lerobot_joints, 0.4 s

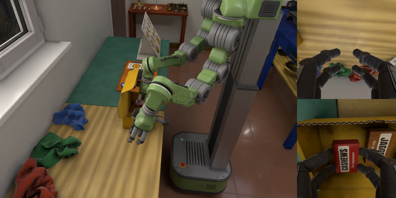R joints -48 5 57 39 32 -117 -3, 450 166 72, 17 -1 -99, 1 100 -1, 44, tips 18 -31 146, 18 30 146, -18 29 146, -18 -30 146. L joints 55 5 62 60 80 -150 -74, 427 569 223, 36 -1 -93, 0 100 0, 23, tips 19 20 147, 18 -20 146, -18 -20 147, -18 20 146. Torso joints 722. Base. Camera 328 1149 877, 7 -78 -62, -99 -10 2
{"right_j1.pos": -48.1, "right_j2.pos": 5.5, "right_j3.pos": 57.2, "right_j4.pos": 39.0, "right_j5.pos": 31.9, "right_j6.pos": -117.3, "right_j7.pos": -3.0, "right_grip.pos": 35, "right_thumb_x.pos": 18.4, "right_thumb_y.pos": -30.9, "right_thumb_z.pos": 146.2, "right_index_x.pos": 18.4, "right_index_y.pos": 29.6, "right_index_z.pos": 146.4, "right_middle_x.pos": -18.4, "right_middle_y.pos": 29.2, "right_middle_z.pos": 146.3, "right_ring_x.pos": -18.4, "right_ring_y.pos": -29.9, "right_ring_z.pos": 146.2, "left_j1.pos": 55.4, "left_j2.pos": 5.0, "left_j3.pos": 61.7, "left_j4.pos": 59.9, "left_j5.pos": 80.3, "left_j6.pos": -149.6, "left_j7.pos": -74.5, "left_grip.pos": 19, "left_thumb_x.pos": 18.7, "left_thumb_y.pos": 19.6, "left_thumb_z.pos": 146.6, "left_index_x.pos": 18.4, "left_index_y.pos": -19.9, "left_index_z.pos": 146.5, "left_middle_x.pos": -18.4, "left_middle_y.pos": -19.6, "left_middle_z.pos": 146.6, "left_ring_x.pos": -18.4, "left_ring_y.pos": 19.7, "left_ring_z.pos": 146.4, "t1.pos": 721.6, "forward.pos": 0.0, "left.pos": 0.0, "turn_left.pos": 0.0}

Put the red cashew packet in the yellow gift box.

{"right_j1.pos": -47.9, "right_j2.pos": 6.3, "right_j3.pos": 51.1, "right_j4.pos": 39.0, "right_j5.pos": 27.6, "right_j6.pos": -108.9, "right_j7.pos": -6.8, "right_grip.pos": 23, "right_thumb_x.pos": 18.4, "right_thumb_y.pos": -22.7, "right_thumb_z.pos": 144.6, "right_index_x.pos": 18.4, "right_index_y.pos": 17.1, "right_index_z.pos": 143.5, "right_middle_x.pos": -18.4, "right_middle_y.pos": 16.9, "right_middle_z.pos": 143.4, "right_ring_x.pos": -18.4, "right_ring_y.pos": -17.6, "right_ring_z.pos": 143.4, "left_j1.pos": 55.4, "left_j2.pos": 5.1, "left_j3.pos": 61.7, "left_j4.pos": 59.8, "left_j5.pos": 80.3, "left_j6.pos": -149.6, "left_j7.pos": -74.5, "left_grip.pos": 19, "left_thumb_x.pos": 18.7, "left_thumb_y.pos": 19.8, "left_thumb_z.pos": 146.9, "left_index_x.pos": 18.4, "left_index_y.pos": -20.2, "left_index_z.pos": 146.6, "left_middle_x.pos": -18.4, "left_middle_y.pos": -19.8, "left_middle_z.pos": 146.7, "left_ring_x.pos": -18.4, "left_ring_y.pos": 19.6, "left_ring_z.pos": 146.8, "t1.pos": 721.7, "forward.pos": 0.0, "left.pos": 0.0, "turn_left.pos": 0.0}
